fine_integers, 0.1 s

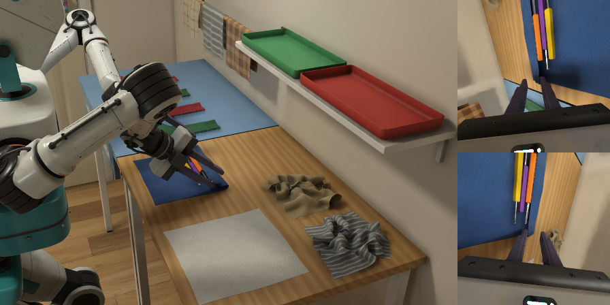R 509 -70 823, 75 0 -67, 67 -1 75, 32. L 509 147 823, 74 1 -67, -67 0 -74, 32. Base. Camera 96 -1138 1554, 34 80 -50, 92 -39 0
50890,-6973,82275,17291,17159,7711,3202,50949,14701,82295,-17258,17199,-7642,3202,0,0,0

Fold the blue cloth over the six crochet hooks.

50101,-6975,82935,17357,17232,7623,3202,50142,14648,82898,-17378,17300,-7561,3202,-11,0,-4
